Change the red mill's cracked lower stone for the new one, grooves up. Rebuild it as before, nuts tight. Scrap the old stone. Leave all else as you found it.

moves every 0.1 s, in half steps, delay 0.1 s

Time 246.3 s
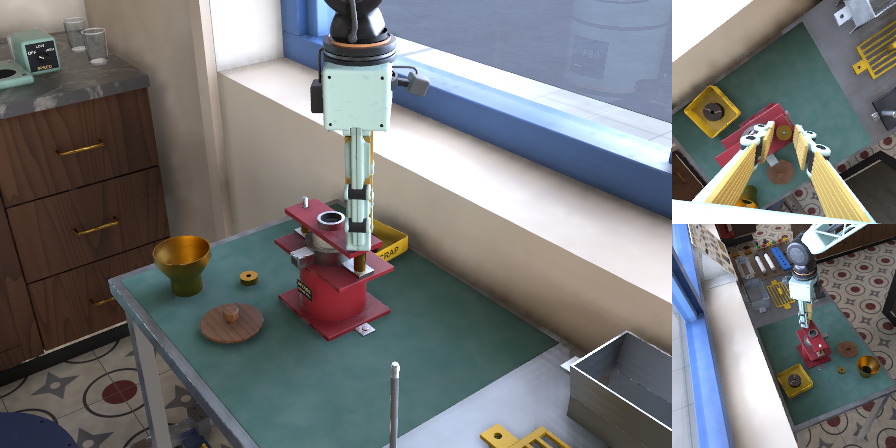C529 R507623468500600500489500401039e414470493

R500500500500432500500
R500500500500418500500
R500500500500418500500
R500500500500418500500
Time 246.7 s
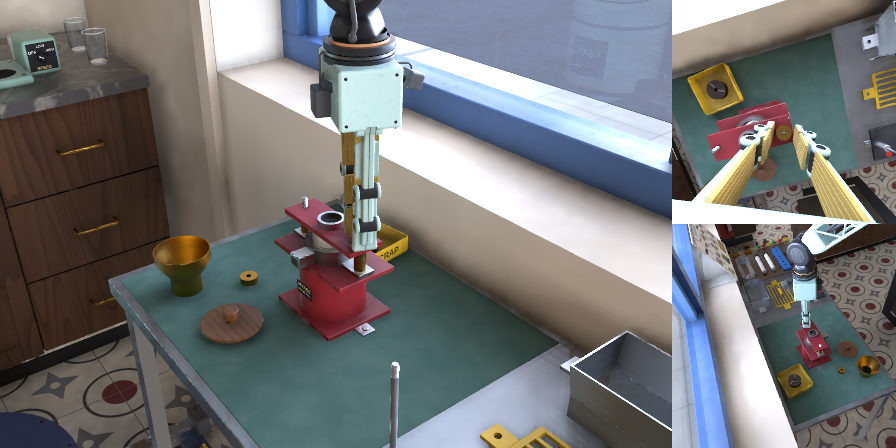C529 R507623468500600500528500404039e414470493

R500500500500420500500
R500500500500420500500
R500500500500418500500
R500500500502418501500
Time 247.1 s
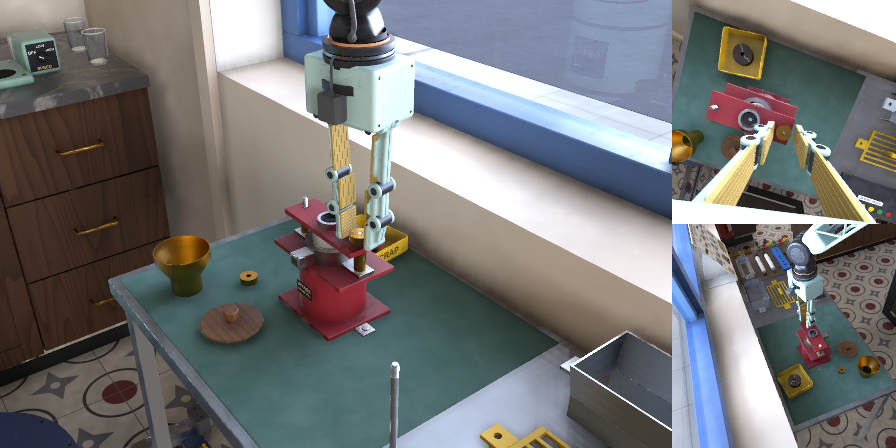C529 R507623468500600500578500437039e414470493

R500500500502420501500
R500500500500420500500
R500500500500420500500
R500500500500420500500
